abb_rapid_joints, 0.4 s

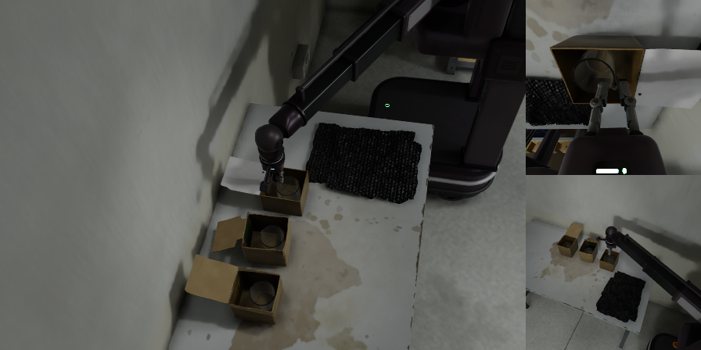R joints -62 191 191 0 -90 -32, 459 759 858, 1 0 -100, 100 6 1, 16. Torso joints 553. Camera 133 1570 2205, 23 -51 -83, -96 -24 -12
MoveAbsJ [-61.7,190.6,190.6,-0.2,-89.7,-31.9], vmax, fine, tool0;
g_MoveTo 16.0;
Set_torso [552.9];

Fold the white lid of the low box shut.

MoveAbsJ [-60.6,184.8,184.8,1.7,-86.8,-32.5], vmax, fine, tool0;
g_MoveTo 0.0;
Set_torso [551.9];
